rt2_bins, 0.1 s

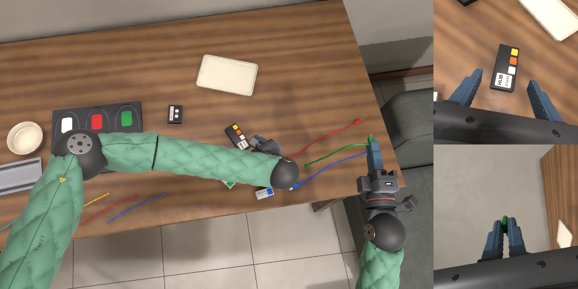R 1026 18 268, 77 64 0, 0 0 -100, 9. L 895 295 59, 22 70 -68, 95 -30 0, 70. Camera 558 119 1107, 25 22 -94, 65 -76 -1

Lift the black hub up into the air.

0 128 128 128 128 128 128 255 129 129 126 129 129 128 104
